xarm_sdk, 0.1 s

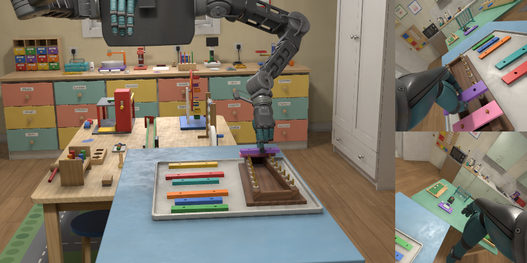R 625 -28 498, 0 0 -100, 100 0 0, 96, tips 15 -12 123, 21 106 124, 4 106 125, -13 107 122. L 321 357 94, 1 0 -100, -100 0 -1, 11, tips 15 -29 125, 15 -65 126, 7 -45 62, -10 -43 56. Camera 1924 67 555, -97 5 -24, 6 100 -2
right.set_servo_cartesian([625.0, -27.7, 497.6, 180.0, 0.0, 90.0])
right.set_gripper_position(850)
right.move_thumb(14.9, -12.0, 123.1)
right.move_index(21.1, 105.6, 124.2)
right.move_middle(3.9, 106.3, 125.3)
right.move_ring(-12.6, 106.7, 121.6)
left.set_servo_cartesian([320.7, 357.1, 94.4, -179.6, -0.2, -89.8])
left.set_gripper_position(95)
left.move_thumb(15.1, -29.4, 124.6)
left.move_index(15.1, -65.2, 125.9)
left.move_middle(6.8, -45.0, 62.4)
left.move_ring(-9.9, -42.8, 55.6)

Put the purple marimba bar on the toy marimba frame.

left.set_servo_cartesian([319.1, 356.8, 93.3, -179.6, -0.2, -89.8])
left.set_gripper_position(0)
left.move_thumb(16.2, -42.1, 121.4)
left.move_index(17.1, -51.5, 122.1)
left.move_middle(6.8, -45.0, 62.3)
left.move_ring(-9.8, -42.4, 55.9)
